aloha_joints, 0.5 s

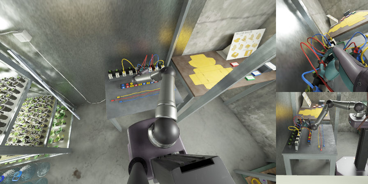R joints 23 91 45 73 22 -81 28, 758 -92 113, 95 -10 -30, -8 -99 7, 1, tips 18 36 106, 18 58 108, 7 46 62, -10 44 55, -22 42 50. Torso joints 743. Base. Head -12 58. Camera 11 138 854, 52 -11 -85, -21 -98 0
[0.409, 1.587, 0.790, 1.277, 0.384, -1.412, 0.486, 0.01, 0.018, 0.036, 0.106, 0.018, 0.058, 0.108, 0.007, 0.046, 0.062, -0.010, 0.044, 0.055, -0.022, 0.042, 0.050, 0.743, 0.000, 0.000, 0.000, -0.217, 1.013]

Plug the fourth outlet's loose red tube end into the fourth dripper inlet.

[0.399, 1.611, 0.780, 1.255, 0.375, -1.410, 0.496, 0.00, 0.021, 0.056, 0.093, 0.023, 0.038, 0.094, 0.007, 0.046, 0.062, -0.010, 0.043, 0.056, -0.021, 0.042, 0.050, 0.743, 0.000, 0.000, 0.000, -0.216, 1.013]
